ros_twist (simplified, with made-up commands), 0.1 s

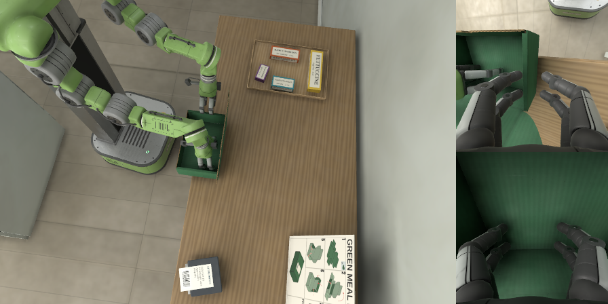R 594 -217 821, 17 4 -99, -18 98 1, 80, tips 19 -47 147, 18 49 147, -18 48 147, -18 -48 147. L 531 -43 897, 5 -31 -95, -16 94 -31, 31, tips 18 23 146, 18 -24 147, -18 -24 147, -18 22 146. Base. Camera 780 -620 2089, -9 33 -94, 95 30 1

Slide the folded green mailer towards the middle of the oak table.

right_twist: {linear: {x: 0.000, y: 0.000, z: 0.000}, angular: {x: 0.00, y: 0.00, z: 0.00}}
right_gripper: {position: 0.077}
right_thumb: {thumb_x: 0.000, thumb_y: 0.000, thumb_z: 0.000}
right_index: {index_x: 0.000, index_y: 0.000, index_z: 0.000}
right_middle: {middle_x: 0.000, middle_y: 0.000, middle_z: 0.000}
right_ring: {ring_x: 0.000, ring_y: 0.000, ring_z: 0.000}
left_twist: {linear: {x: -0.001, y: -0.002, z: -0.064}, angular: {x: 0.00, y: 0.00, z: 0.00}}
left_gripper: {position: 0.030}
left_thumb: {thumb_x: 0.000, thumb_y: 0.000, thumb_z: 0.000}
left_index: {index_x: 0.000, index_y: 0.000, index_z: 0.000}
left_middle: {middle_x: 0.000, middle_y: 0.000, middle_z: 0.000}
left_ring: {ring_x: 0.000, ring_y: 0.000, ring_z: 0.000}
cmd_vel: {linear: {x: 0.000, y: 0.000}, angular: {z: 0.00}}
